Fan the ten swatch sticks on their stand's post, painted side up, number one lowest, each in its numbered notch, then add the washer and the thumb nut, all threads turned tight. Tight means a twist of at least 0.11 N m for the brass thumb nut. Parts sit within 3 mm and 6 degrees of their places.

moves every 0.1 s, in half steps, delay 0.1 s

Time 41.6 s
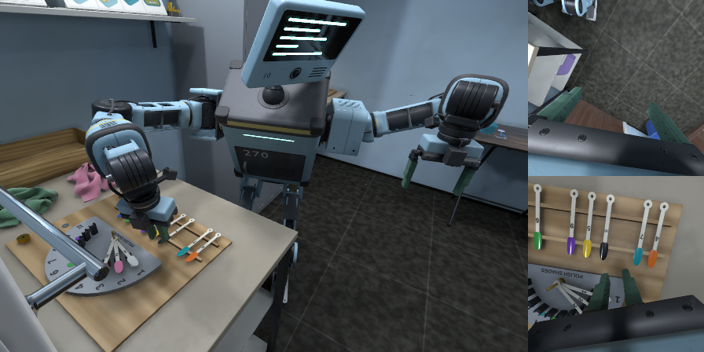C530 R449621375505598521597501476022e402567427 L610585387500600500599500483110e651547449

R593528528501540498500
R566534519502528499500
R538534510500516500500
R518526505
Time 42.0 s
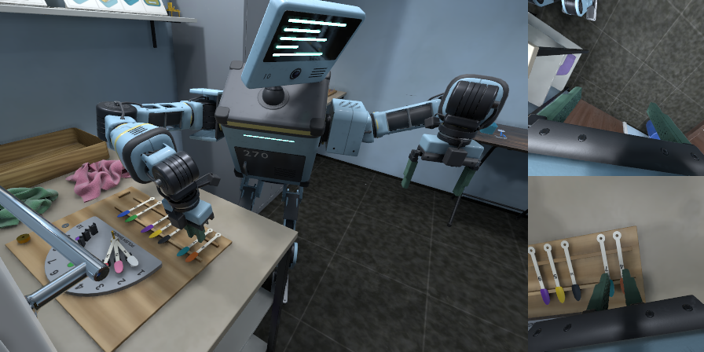C530 R469626380510598519586501450022e407567424 L610585387500600500599500483110e651547449

R504516501499502498500
hold
hold
hold
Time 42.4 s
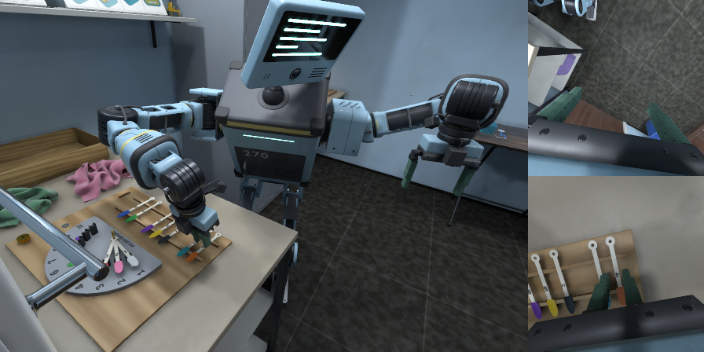C530 R471630381511598518585500447022e407569423 L610585387500600500599500483110e651547449

R500502500
R500508500500502500500
R500518500
R502522499498500501495
R502518499498500501500
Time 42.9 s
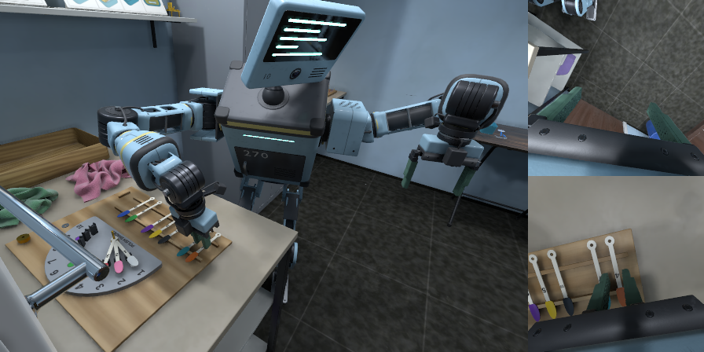C530 R471632381512598518584500446022e407570423 L610585387500600500599500483110e651547449

R500512500
hold
hold
R500500500500500500483
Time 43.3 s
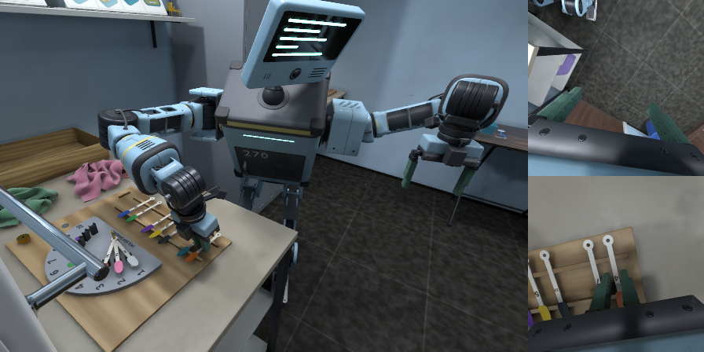C530 R471635381511598518584500446017e407572423 L610585387500600500599500483110e651547449

hold
hold
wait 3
R500496500
R500490500
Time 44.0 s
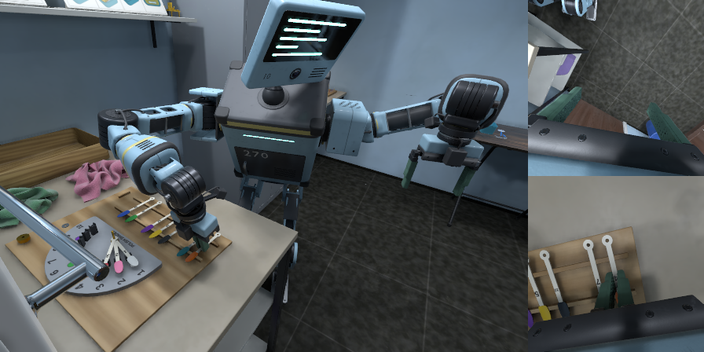C530 R471635381511598518584500446007e407572423 L610585387500600500599500483110e651547449

R500476500
R498462499
R486450496500498500500e496470507
R471448492500492500500
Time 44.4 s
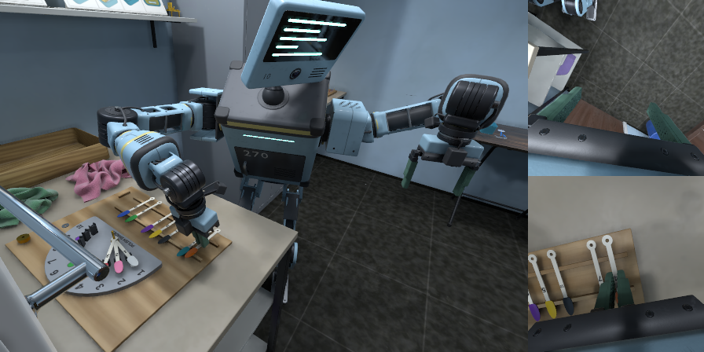C530 R471630381511598517584500446007e407569423 L610585387500600500599500483110e651547449

R444458485502486499500
R417474478502482499500
R399486474500478500500
R392496472500474500500
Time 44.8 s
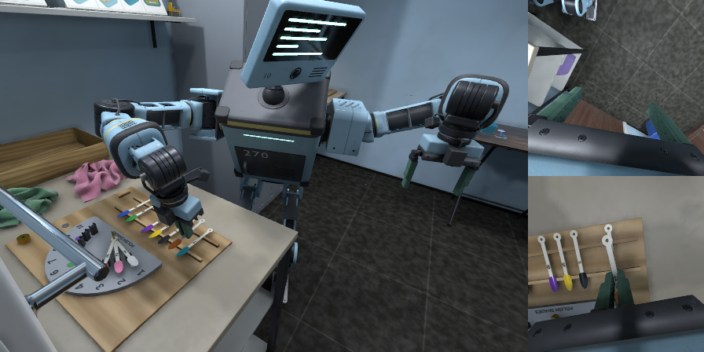C530 R459621377510598519589500454007e403566427 L610585387500600500599500483110e652547449

R390500471501474502500e480504516
R390500471501474502500e487498512
R390500471501474502500e491498511
R394504472500476500500
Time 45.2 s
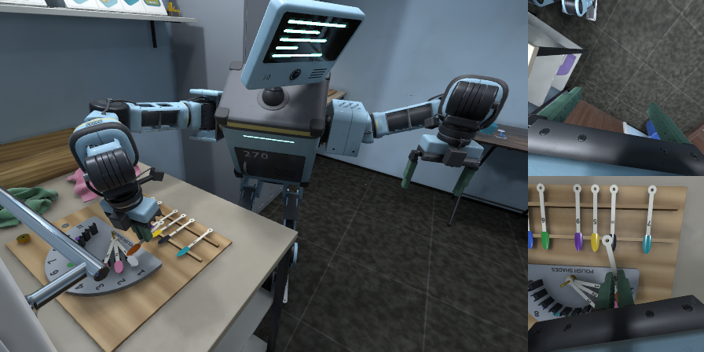C530 R436621371507598521596500472007e399567430 L610585387500600500599500483110e651547449

R406512477500478500500
R426512479499482502500
R453508486499488502500
R477506492
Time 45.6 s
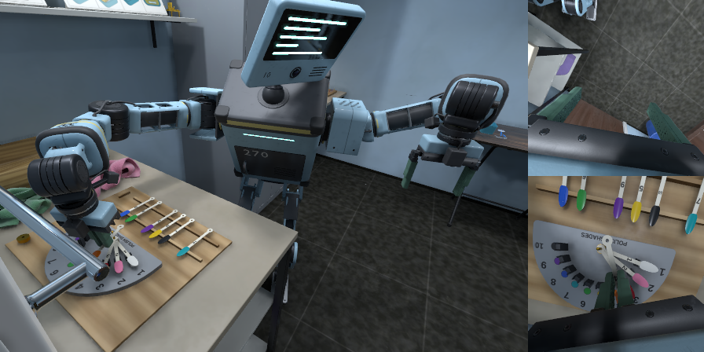C530 R415622366503598522599499488007e398569430 L610585387500600500599500483110e652547449

R493504496500498500500
hold
R500500500
hold
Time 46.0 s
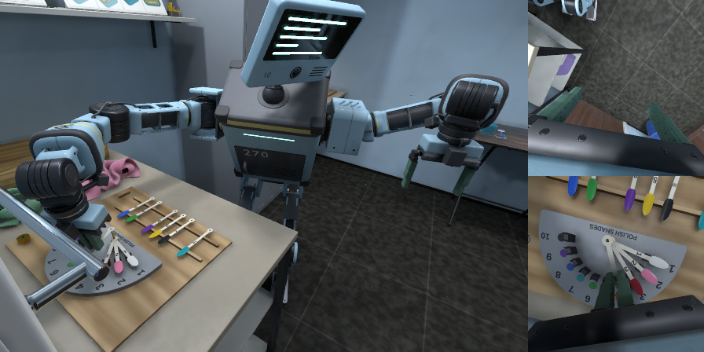C530 R412623365503598522600499490007e399569430 L610585387500600500599500483110e652547449

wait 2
R501502502500502500500
R501504502
R501504502
R500506500
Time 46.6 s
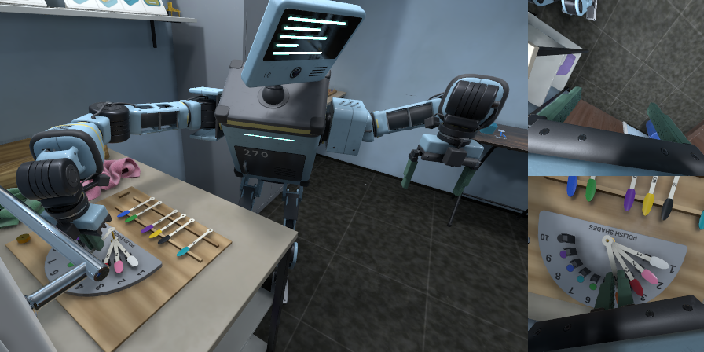C530 R412623365503598522599499489007e398569430 L610585387500600500599500483110e652547449

R500508500
R500510500
R500512500
R500514500
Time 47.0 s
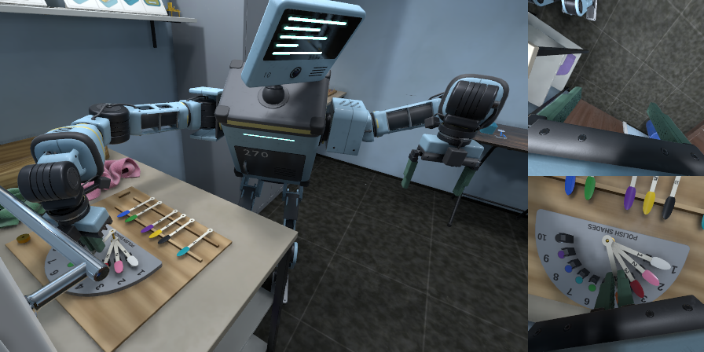C530 R412625365503598522599499489007e398570430 L610585387500600500599500483110e652547449

R500514500
R500514500
R500514500
R500516500
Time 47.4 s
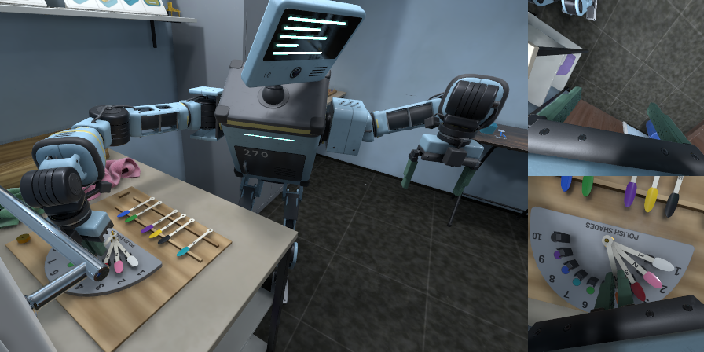C530 R412628365503598522599499489007e398572430 L610585387500600500599500483110e652547449

R500518500
R500514500
hold
R499506498
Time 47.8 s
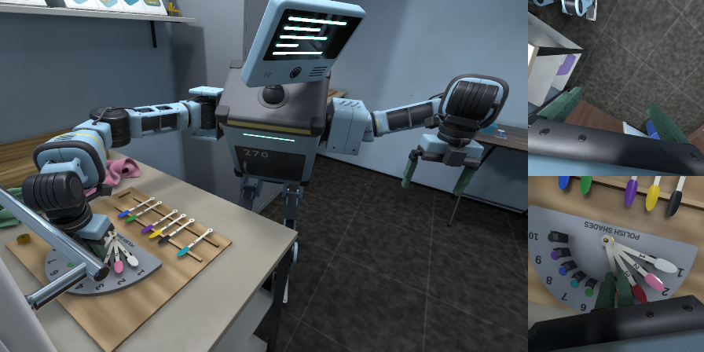C530 R412630365503597522599499489007e398573430 L610585387500600500599500483110e652547449

hold
R499506498498500501510
R498504501500500500506
R500504500500500500500
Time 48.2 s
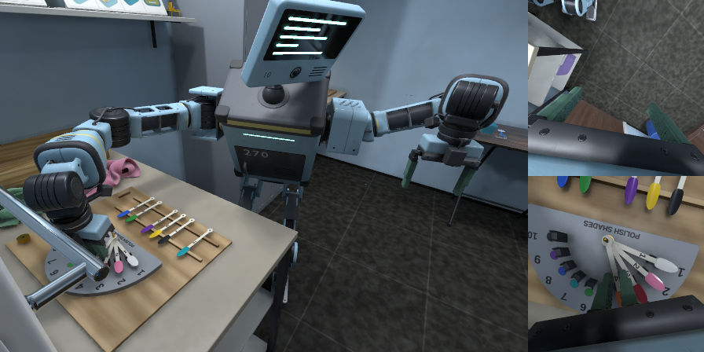C530 R412630365503598521599500489016e398573430 L610585387500600500599500483110e652547449

hold
hold
R500502500
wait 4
R500496500
R500490500
R502476499
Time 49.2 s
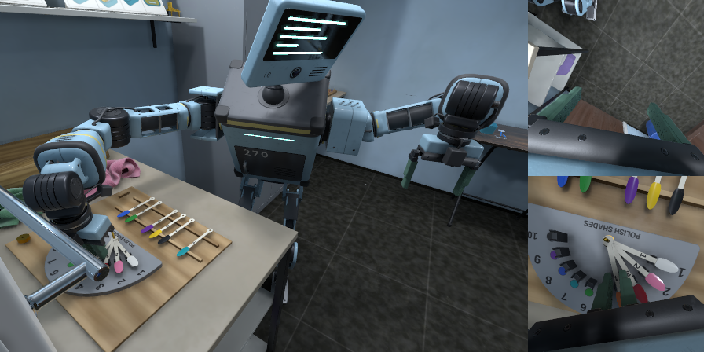C530 R412630365503598522599500489013e398573430 L610585387500600500599500483110e652547449

R505464503500502500500e499478504
R515464517500506500500e489472513
R526470534500512500509e475480528
R545482556500522500500
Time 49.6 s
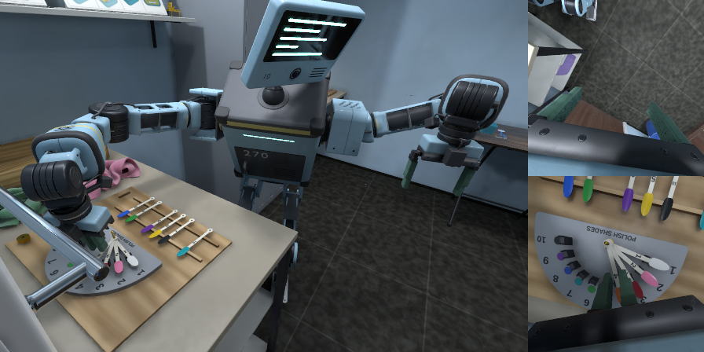C530 R414624367503598521599500488013e397569431 L610585387500600501599500483110e651547449

R563494576500530500500
R574502587500532500500
R578504590502534499500e464498543
R574514587502534499500e471498537
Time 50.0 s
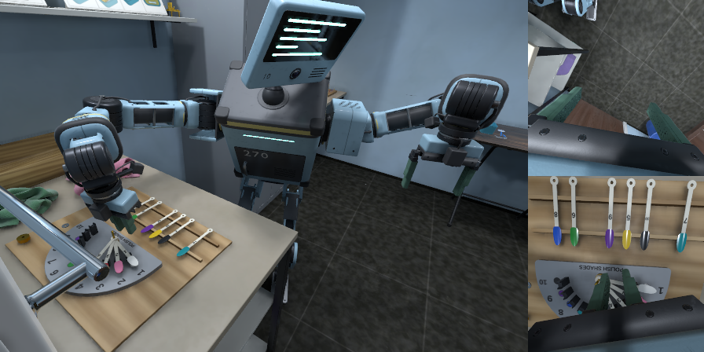C530 R426622382506598520595500469022e388568441 L610585387500600500599500483110e651547449

R565526577501530498500e477502529
R547536555501522498500e486510518
R528536532502512499500e492512508
R513528515500506500500e497510503
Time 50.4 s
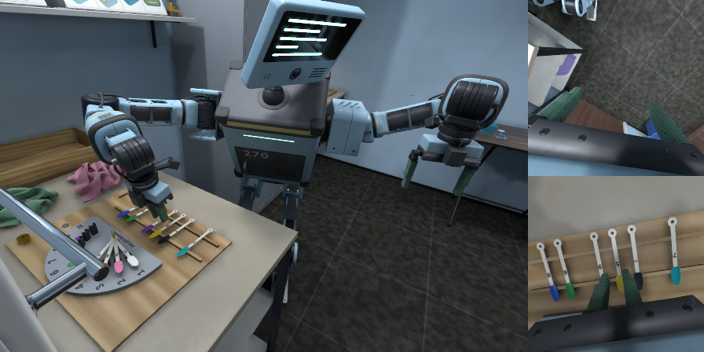C530 R439626398511598518586500449022e384568447 L610585387500600500599500483110e651547449

R505516505e498512501
Re501506498
hold
hold
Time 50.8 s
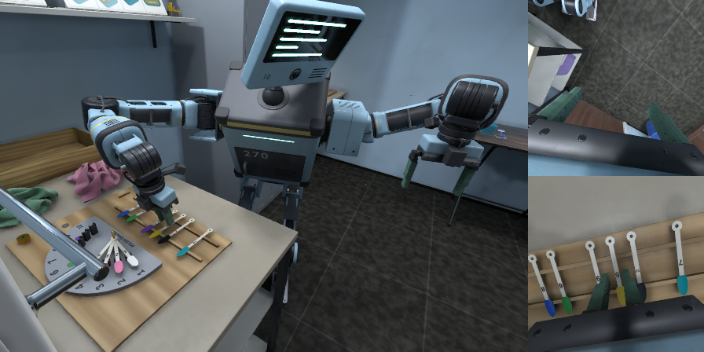C530 R441630400511598518585500447022e383570447 L610585387500600500599500483110e651547449

hold
R500504500
R500508500
R500518500
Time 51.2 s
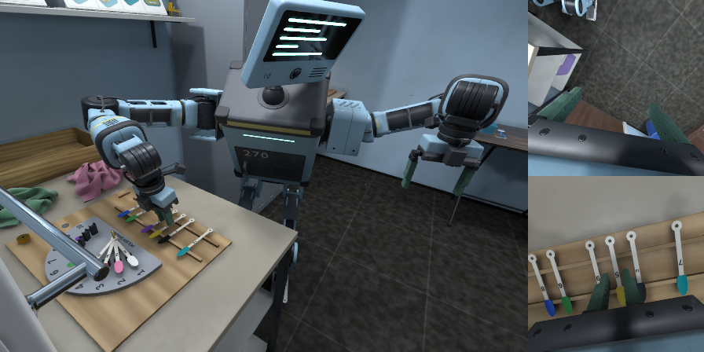C530 R441630400511598518585500447022e383570447 L610585387500600500599500483110e651547449

R501522498500502500495
R502520499
R500512500
hold
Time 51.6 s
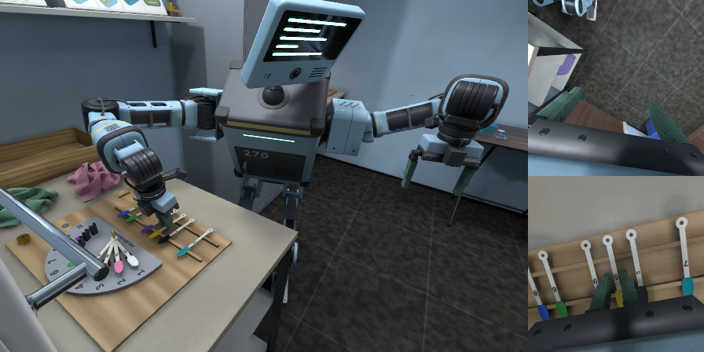C530 R441634399511598518584500446017e383572447 L610585387500600500599500483110e651547449

hold
R500500500500500500483
hold
hold
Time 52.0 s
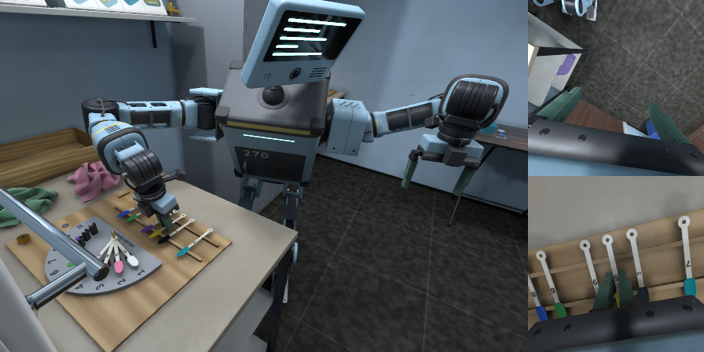C530 R441635400511598518584500446007e383572447 L610585387500600500599500483110e651547449

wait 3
R500494500
R500486500
R499468498
R496452495
